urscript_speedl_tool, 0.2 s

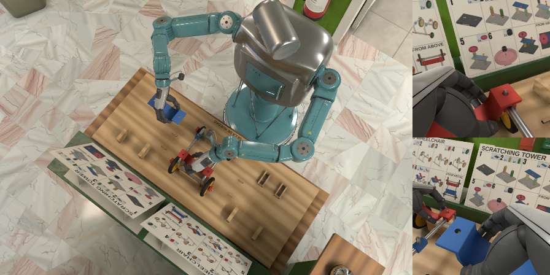R -132 1592 641, 45 83 -32, -59 0 -81, 54, tips 15 11 124, 21 80 125, 4 81 125. L -58 1663 459, -46 83 33, 59 0 81, 32, tips 15 -23 124, 21 -70 125, 4 -70 125. Base. Camera 1808, 1 95 32, 100 -1 0

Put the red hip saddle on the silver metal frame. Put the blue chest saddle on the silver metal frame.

speedl(in_tool([0.000, 0.000, 0.000, 0.00, 0.00, 0.00]), a=5) # right
rq_move(151) # right
set_thumb([0.000, 0.000, 0.000]) # right
set_index([0.000, 0.000, 0.000]) # right
set_middle([0.000, 0.000, 0.000]) # right
speedl(in_tool([-0.008, -0.003, 0.015, 0.00, 0.00, 0.00]), a=5) # left
rq_move(208) # left
set_thumb([0.000, 0.000, 0.000]) # left
set_index([0.000, 0.000, 0.000]) # left
set_middle([0.000, 0.000, 0.000]) # left
set_base([0.000, 0.000, 0.00])
